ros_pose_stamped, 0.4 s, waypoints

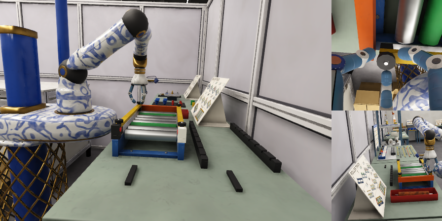R 302 249 122, 0 1 -100, -43 -90 -1, 39, tips 0 -28 146, 24 14 146, -24 13 146. Base. Camera 487 -838 286, -3 98 -19, 100 4 4
pose: {position: {x: 0.3015, y: 0.2486, z: 0.1220}, orientation: {x: -0.975, y: 0.223, z: 0.001, w: 0.006}}
gripper: {position: 0.0388}
thumb: {thumb_x: 0.0000, thumb_y: -0.0275, thumb_z: 0.1464}
index: {index_x: 0.0238, index_y: 0.0137, index_z: 0.1465}
middle: {middle_x: -0.0237, middle_y: 0.0133, middle_z: 0.1464}
base: {forward: 0.0000, left: 0.0000, turn_left: 0.000}

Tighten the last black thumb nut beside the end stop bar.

pose: {position: {x: 0.3007, y: 0.2498, z: 0.1217}, orientation: {x: -0.975, y: 0.221, z: 0.001, w: 0.006}}
gripper: {position: 0.0319}
thumb: {thumb_x: 0.0000, thumb_y: -0.0225, thumb_z: 0.1464}
index: {index_x: 0.0198, index_y: 0.0117, index_z: 0.1465}
middle: {middle_x: -0.0197, middle_y: 0.0113, middle_z: 0.1464}
base: {forward: 0.0000, left: 0.0001, turn_left: 0.000}
